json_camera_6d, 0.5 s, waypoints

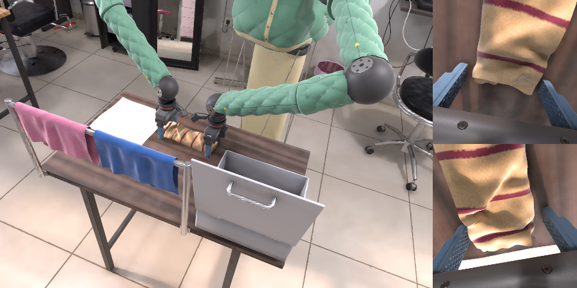R -202 -59 1305, -9 72 69, -39 61 -69, 92. L -13 11 1259, -9 71 69, 40 -61 68, 93. Camera 1653, 10 -72 -69
{"right": {"position": [-0.202, -0.059, 1.305], "rotation": [0.914, 0.335, -0.227, -0.395, 0.612, -0.686], "gripper": 0.092}, "left": {"position": [-0.013, 0.011, 1.259], "rotation": [-0.914, -0.338, 0.226, 0.395, -0.612, 0.685], "gripper": 0.093}}

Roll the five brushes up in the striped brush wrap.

{"right": {"position": [-0.202, -0.059, 1.305], "rotation": [0.914, 0.335, -0.228, -0.395, 0.612, -0.685], "gripper": 0.066}, "left": {"position": [-0.013, 0.012, 1.259], "rotation": [-0.914, -0.338, 0.225, 0.396, -0.612, 0.685], "gripper": 0.062}}
